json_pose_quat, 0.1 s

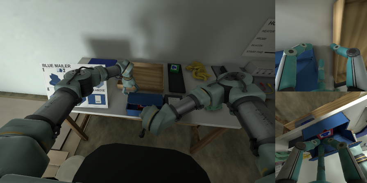R 435 -14 145, 60 7 -80, 62 60 51, 10, tips 0 -12 147, 12 7 147, -11 7 147. L 668 125 65, 17 -3 -98, 91 38 15, 56, tips 0 36 147, 31 -18 147, -31 -18 147. Base. Head 6 48. Camera 106 9 690, 66 7 -75, 11 -99 0
{"right": {"position": [0.435, -0.014, 0.145], "rotation": [0.266, 0.416, 0.853, 0.171], "gripper": 0.010, "thumb": [0.000, -0.012, 0.147], "index": [0.012, 0.007, 0.147], "middle": [-0.011, 0.007, 0.147]}, "left": {"position": [0.668, 0.125, 0.065], "rotation": [0.080, 0.555, 0.827, 0.038], "gripper": 0.056, "thumb": [0.000, 0.036, 0.147], "index": [0.031, -0.018, 0.147], "middle": [-0.031, -0.018, 0.147]}, "base": [0.000, 0.000, 0.000], "head": [0.109, 0.838]}

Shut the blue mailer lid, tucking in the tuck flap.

{"right": {"position": [0.446, 0.027, 0.177], "rotation": [0.316, 0.343, 0.874, 0.134], "gripper": 0.000, "thumb": [0.000, -0.006, 0.147], "index": [0.007, 0.004, 0.147], "middle": [-0.006, 0.004, 0.147]}, "left": {"position": [0.678, 0.118, 0.067], "rotation": [0.077, 0.643, 0.759, 0.063], "index": [0.032, -0.017, 0.147], "middle": [-0.031, -0.018, 0.146]}, "head": [0.107, 0.838]}
